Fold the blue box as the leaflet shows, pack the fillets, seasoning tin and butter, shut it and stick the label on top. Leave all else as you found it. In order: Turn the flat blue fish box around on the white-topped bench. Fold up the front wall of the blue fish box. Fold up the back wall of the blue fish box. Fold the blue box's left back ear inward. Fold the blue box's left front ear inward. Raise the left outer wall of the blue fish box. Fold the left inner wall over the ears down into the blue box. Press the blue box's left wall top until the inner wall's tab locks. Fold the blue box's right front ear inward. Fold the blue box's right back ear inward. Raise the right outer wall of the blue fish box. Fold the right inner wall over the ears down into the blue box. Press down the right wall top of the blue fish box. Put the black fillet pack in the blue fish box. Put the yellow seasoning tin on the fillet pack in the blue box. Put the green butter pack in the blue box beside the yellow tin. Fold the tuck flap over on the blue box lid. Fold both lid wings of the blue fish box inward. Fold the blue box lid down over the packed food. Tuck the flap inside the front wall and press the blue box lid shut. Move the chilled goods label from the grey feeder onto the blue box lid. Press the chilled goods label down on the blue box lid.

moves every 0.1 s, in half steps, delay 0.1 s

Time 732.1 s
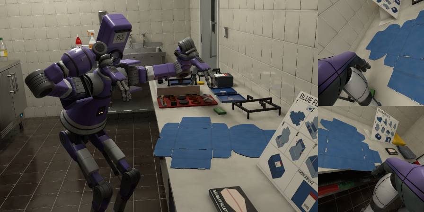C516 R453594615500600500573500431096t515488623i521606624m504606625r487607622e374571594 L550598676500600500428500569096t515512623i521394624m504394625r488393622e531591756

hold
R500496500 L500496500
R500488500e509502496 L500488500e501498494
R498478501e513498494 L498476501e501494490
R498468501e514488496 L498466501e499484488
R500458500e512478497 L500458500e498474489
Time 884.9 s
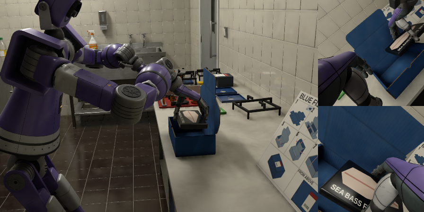C516 R526604566500600500600500509096t516488623i520602625m504600625r487600622e475568494 L494591618519598497404519521060t515490624i521416625m504416625r487415622e415559683

R510508602e512496598 L497490535499508503500
R504502560 L499494520
R502500518
hold
Rt498511502r500496501
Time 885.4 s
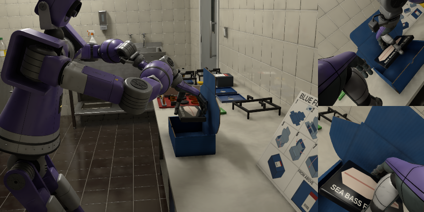C516 R528605586500600500600500508096t516488623i521602625m504600625r488600622e478568513 L494589624517598495405518527060t515490624i521416625m504416625r487415622e409552686

hold
hold
R500528500i500496501m500493500
R502568499500502500500t498510502
R499592498 L500500500
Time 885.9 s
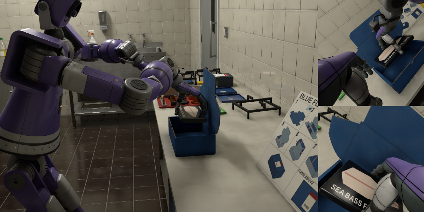C516 R528607586501600501600499508096t515488623i521602625m504600625r487600622e478568512 L494589624517598495405518526060t515490624i521416625m504416625r487415622e409552686

R500582500
R500574500e486526504
R500572500e487524506
R500562500e488522508
R500548500e490518507
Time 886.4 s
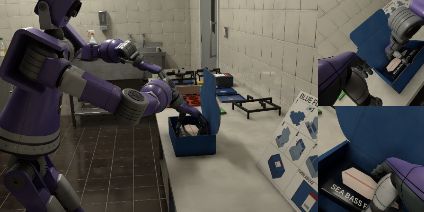C516 R529629586501600500600499507096t515488623i521602625m504600625r487600622e473577514 L494589624517598496405518526060t515490624i521416625m504416625r487415622e409552686

R500526500
hold
R499506498
hold
R499506498t498509502m500494501r500497501
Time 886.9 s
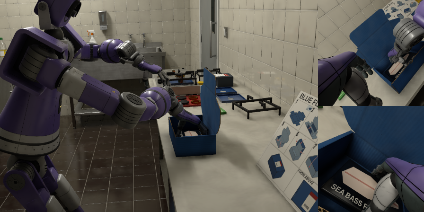C516 R529635586502600501600498507096t515488623i520602625m504599625r487599622e472580515 L494589624517598496405518526060t515490624i521416625m504416625r487415622e409552686

Rt499504501i500498501m500497501r500499500
Rt501500500i500501500m500501500r500501500
Rt500499500r500501500
Rt500498500i500501500m500502500r500502500
Rt500498500i500501500m500502500r500502500
Rt500498499i500503499m500504500r500504500
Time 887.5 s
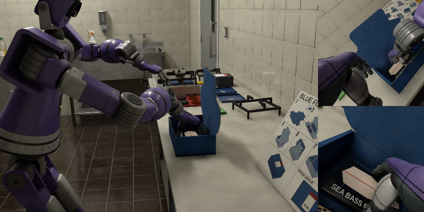C516 R528636586501600501600499507096t515485622i521605625m504601625r487601622e472580515 L494589624517598495405518526060t515490624i521416625m504416625r487415622e409552686

Rt500495497i500511494m500509498r500510497
Rt500496498i500511494m500509498
Rt500499499i500507496m500509498
Ri501502498m500507497
Ri501500499m500506498
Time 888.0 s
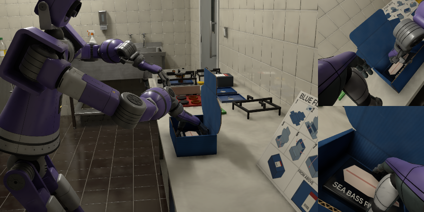C516 R528636586501600501600499507096t515481620i520613621m504609624r487611619e472580515 L494589624517598495405518526060t515490624i521416625m504416625r487415622e409552686

Rt500501500i501501498
R501484502i500502497
R500460500i500503495
R502430499i500502497
R502410499i500501499
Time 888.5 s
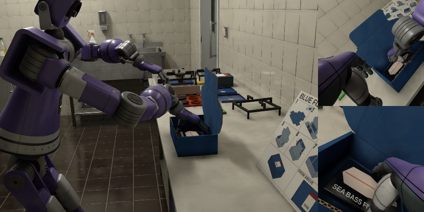C516 R528632586501600501600499507096t515483620i521612620m504612623r487611619e472579514 L494589624517598495405518526060t515490624i521416625m504416625r487415622e409552686

R501396502i500501501m500499500e523454495
R501394502i500499501e525450498
R500422500i500498502e517462501
R499470498498500501500t500502501i500499500m500499500
Rt500508503i500498501m500497501
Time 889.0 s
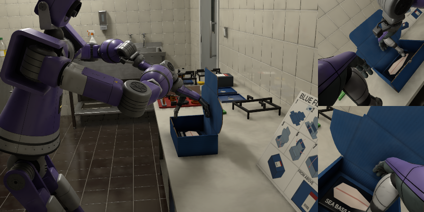C516 R528609586501600501600499507096t515483620i521613620m504612622r487612619e477569513 L494589624517598495405518526060t515490624i521416625m504416625r487415622e409552686

Rt500499500i500501500m500499500
R498500501t499500500i500501500 Lt500501500i500499500m500499500r500499500
R480476499t500496499i500500501m500502500 L510488508500498500500t500507500i500493500m500494500r500494500
R456444495t500498499i500497501m500501500 L522474519500492500500t500512500i500488500m500488500r500488500
R447426475502494499500 L531466525500490500500
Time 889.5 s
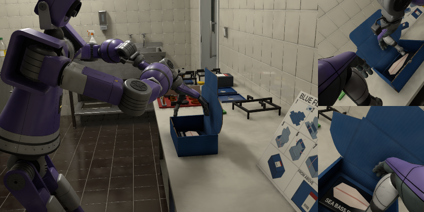C516 R527606586501600500600499507096t515485621i521613620m504611623r487611619e478568512 L495589625517598496405518526062t515492624i521415626m504414625r487414622e409552686

R452426453501484497500 L534464526500488500500
R467434428502476496500e498476410 L534464526500488500500
R478442412502470496500 L535462525500488500500
R485450405502468496500 L534464526500488500500
R486450403503466493500 L535462527500486500500
